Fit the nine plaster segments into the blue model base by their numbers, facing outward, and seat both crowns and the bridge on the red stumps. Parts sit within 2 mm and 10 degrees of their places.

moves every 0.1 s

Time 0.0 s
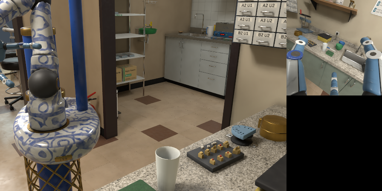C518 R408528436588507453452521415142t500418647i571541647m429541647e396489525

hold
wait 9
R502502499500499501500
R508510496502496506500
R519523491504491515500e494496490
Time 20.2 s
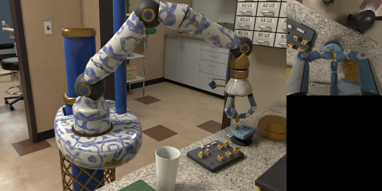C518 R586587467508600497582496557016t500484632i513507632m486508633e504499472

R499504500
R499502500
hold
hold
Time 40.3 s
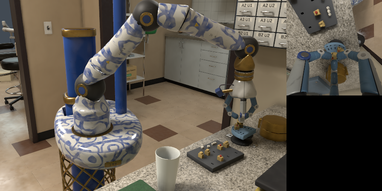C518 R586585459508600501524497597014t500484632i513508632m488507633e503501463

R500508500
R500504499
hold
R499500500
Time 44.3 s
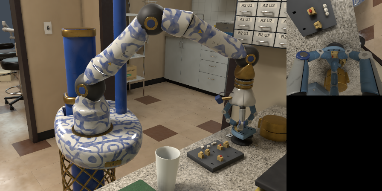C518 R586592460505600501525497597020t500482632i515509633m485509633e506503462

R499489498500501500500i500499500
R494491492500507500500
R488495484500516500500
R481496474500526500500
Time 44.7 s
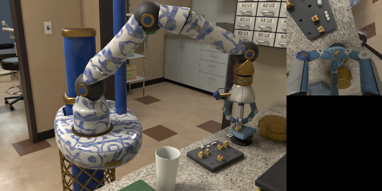C518 R583588456505600501536497593020t500482632i515509633m485509633e503501462

R475497465499535501500
R470499457499543500500
R467501453499548499500
R468505454499545499500
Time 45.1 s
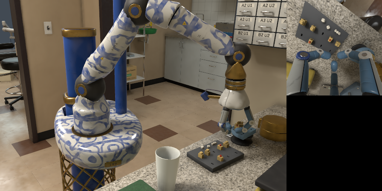C518 R571588438506600497584497555020t500482632i515508633m485509633e495495461

R472510460499539499500
R479516470499530499500
R485519480499520499500
R492515490499510500500
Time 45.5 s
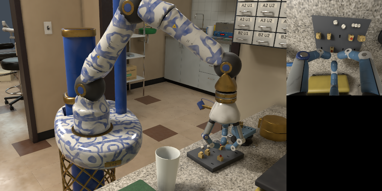C518 R561594424506600494599495511020t500482632i515508633m485509633e493495459

R498509497
R500504500
R500502501500500500500
hold
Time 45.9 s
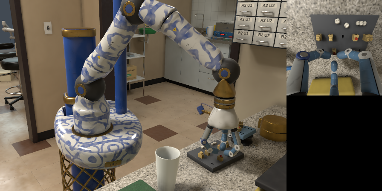C518 R561597424505600493600495508020t500482632i515508633m485509633e494495459

hold
hold
R500503500
R500506500
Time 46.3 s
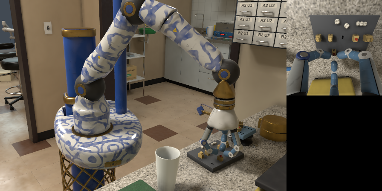C518 R561598424505600494600495508020t500482632i515508633m485509633e494495459

R500507500
R500506500
R500505500
R499504500
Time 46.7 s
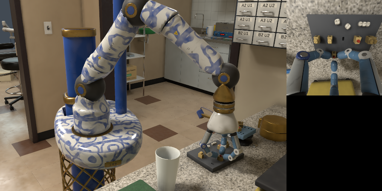C518 R561601424505600494600495508020t500482632i515508633m485509633e495496458

R499503500
R500501500
hold
Rt500502500i497499500m502499500
Rt500505500i495498500m504498500
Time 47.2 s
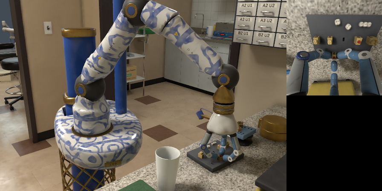C518 R561601424505600494600495508019t500483632i515508633m485509633e496496458

Rm504498500
Rt500504500i495497500m504497500
Rt500499500i500499500m504497500
Rm504497500
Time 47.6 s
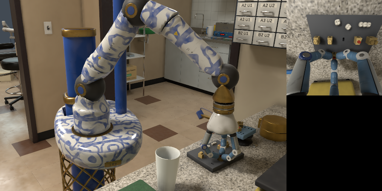C518 R561601424505600493600495508011t500486633i512507634m489506633e496496458

Rt500502498i496498497m502499498
Rt500504498
Rt500503499m502500498
Ri496497497
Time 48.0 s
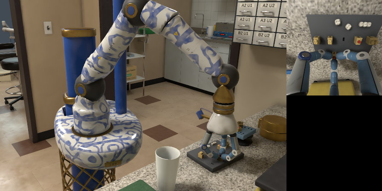C518 R561601424505600494600495508011t500486632i511508633m490506632e496496458

hold
hold
R500498500
R500496500
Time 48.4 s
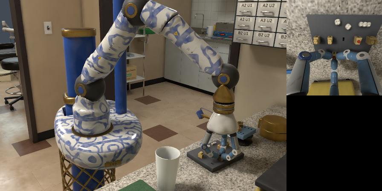C518 R561601424505600494600495508011t500486633i511508633m490506632e495496458

R500493500
R500490500
R500487500
R501485501500501500500t500503498i497496498m501499499
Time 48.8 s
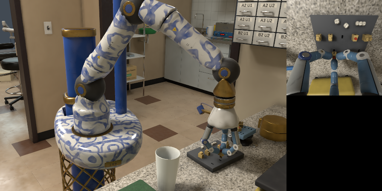C518 R561596424505600493600495508011t500486633i511508633m490506632e494495459

R506481506500506500500
R512477513501512500500
R520478523501521501500
R528482531501528501500
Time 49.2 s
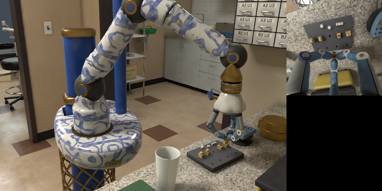C518 R567587431503600494599496484010t500486633i511508634m490505632e495494463

R534488538501534500500
R538492542500538500500
R539496545500540500500
R539499545500540500500e532523525
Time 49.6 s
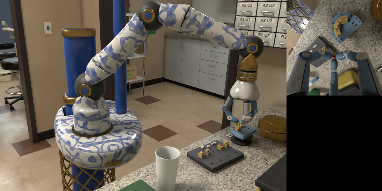C518 R584583450499600494574497433010t500486633i511508634m490505632e506501471

R535500540500536500500
R530501534499531499500
R523503525499524499500
R516504518500516499500
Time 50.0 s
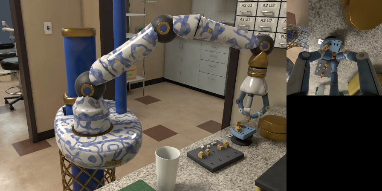C518 R596584464497600494540496408010t500486633i511508634m490505632e518512479

R508506509500508499500
R502508502
R500507500
R500505499
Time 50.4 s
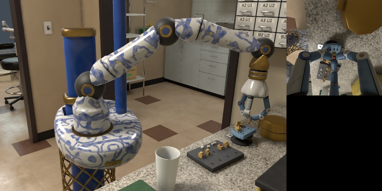C518 R597587465497600494536496407010t500486633i511508634m490505632e519514480

hold
hold
hold
R499503500503500497500
R498506499505500494500
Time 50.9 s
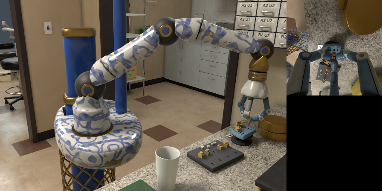C518 R597588465499600496536497407010t500486633i511508634m490505632e519513480

R498505498
R499504499
R500504501
R500503500
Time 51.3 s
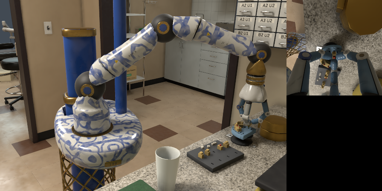C518 R597591465502600499536498407010t500486633i511508634m490505632e517511479

R500502500
R500502500
R499502500
R499502500
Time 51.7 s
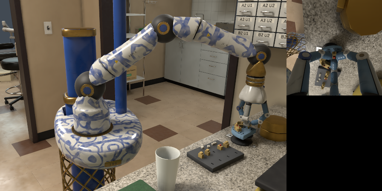C518 R597592465502600499536498407010t500486633i511507634m490505632e517511479

hold
hold
hold
R500501500
R500503500
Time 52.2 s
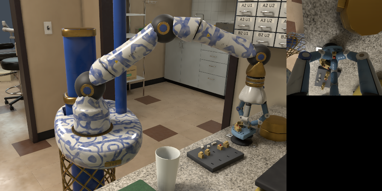C518 R597592465502600499536498407010t500486633i511507634m490505632e517511479

R500504500
Ri498496497m501500500
R500501500t500501499i499499499m501500500
Rt500499500i501500500m499500500
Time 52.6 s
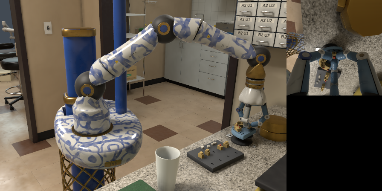C518 R597593465502600499536498407010t500486633i511508633m491506632e518512479

Rt500498500i501501500m498501500
Rt500497500i502501500m497501500
Rt500498500i503502500m496502500
Ri502501500
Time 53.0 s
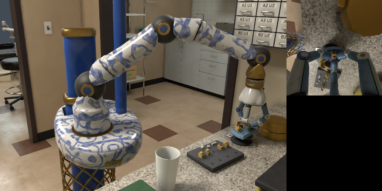C518 R597593465502600499536498407015t500483633i513509633m488507632e518512479

Rt500501500m498502501
R499499500i500499499m499501501
R499497500
R500495500
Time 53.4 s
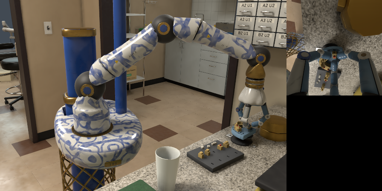C518 R597593465502600499536498407017t500484633i514508633m486508633e518512479

R500491500
R499489499500498500500t500497500i502501500m498501500
R494490496500492500500t500496500i503502500m497502500
R489493491500484500500
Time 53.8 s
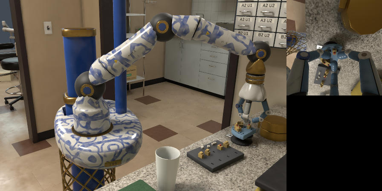C518 R596589464503600499541498409020t500481633i515509633m485509633e516510478

R481495485499473500500i502501500m498501500
R475496481498464500500
R469498476497456500500
R466500474496451501500
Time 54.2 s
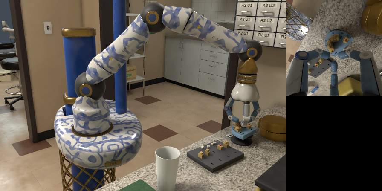C518 R585588456504600497581495441024t500480633i517510633m483510633e507501473

R467504475496453501500
R472509479497460502500
R478516484498469502500
R485519488498479502500
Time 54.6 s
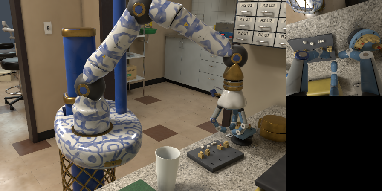C518 R573592447506600494600494498024t500480633i517510633m483510633e499495467

R492515494499489501500
R498509499
R500504500
R500502500
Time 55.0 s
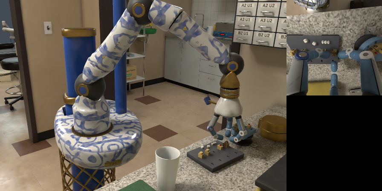C518 R571597445505600494600495508024t500480633i517510633m483510633e499496466

hold
hold
R500500500
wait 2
R499503500
R499506500
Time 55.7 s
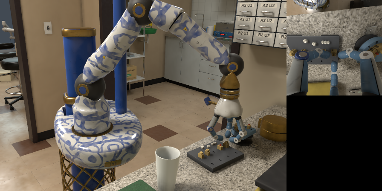C518 R571598445505600494600495508024t500480633i517510633m483510633e499496466

R500507500
R500507500
R499506500
R499504500
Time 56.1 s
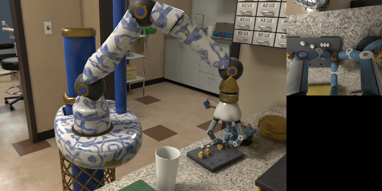C518 R571601445505600494600495508024t500480633i517510633m483510633e500497466

R500502500
hold
Rt500503500i498499500m503499500
Rt500506500i496498500m504498500
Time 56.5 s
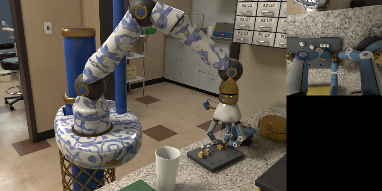C518 R571601445505600494600495508022t500482633i516509633m484509633e501497465

Rm504497500
Rt500505500i496497500m504497500
Rt500499500i498499500m504497500
Rt500501499i498499499m502499499
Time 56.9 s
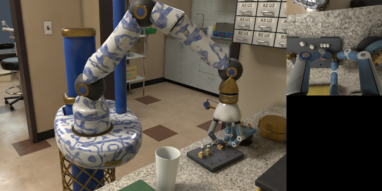C518 R571601445505600494600495508015t500485633i514508633m487507634e500497465

Rt500502498i497498497m503499497
hold
hold
Ri498499499
Rm502499499
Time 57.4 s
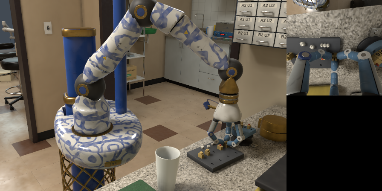C518 R571601445505600494600495508014t500485632i514508632m487507632e500497465

hold
R500498500
R500496500
R500493500
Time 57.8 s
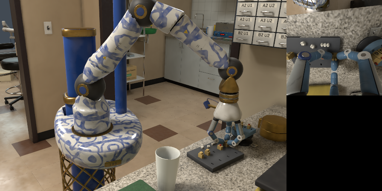C518 R571600445505600494600495508014t500485632i513508632m487507632e500497466

R500490499
R500487499
R501485501500501500500
R505480506500507500500
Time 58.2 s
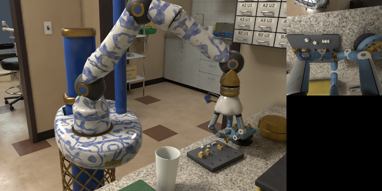C518 R571594445505600494600495506014t500485632i513508632m487507632e498495466

R511476511500514500500
R518477517501522500500
R524481523501530501500
R530487528501537501500
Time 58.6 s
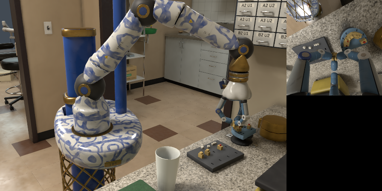C518 R580585454502600494595496468014t500485632i513508632m487507632e502497471

R533492531500540500500
R530496530499538500500
R526499526499534500500
R520502520500526499500
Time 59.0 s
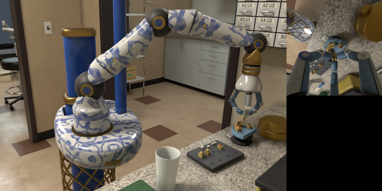C518 R593583466498600494565496424014t500485632i513508632m487507632e513507478

R514504513500518499500
R507506506500509499500
R502509502e502503505
R499508500
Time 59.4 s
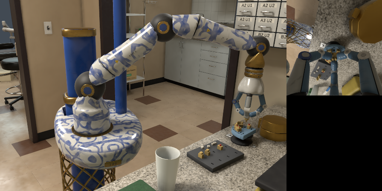C518 R595586469498600494555496417014t500485632i513508632m487507632e517511481

R499504500
hold
hold
R500500500
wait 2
R500500499501499499500
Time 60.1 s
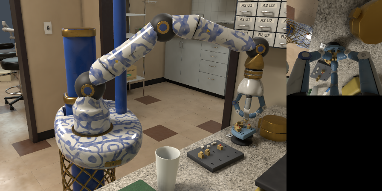C518 R595587469499600494555496417014t500485632i513508632m487507632e517511481

R499502499503498499500
R498504499503498499500
R499506499
R500506499
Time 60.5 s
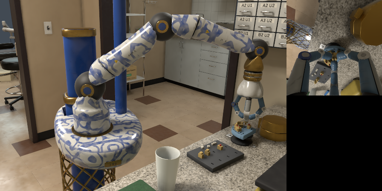C518 R595589468500600497557497418014t500485632i513508632m487507632e516510480

R500506500
R499504500
R499502499i498498499m502498498
R499500498
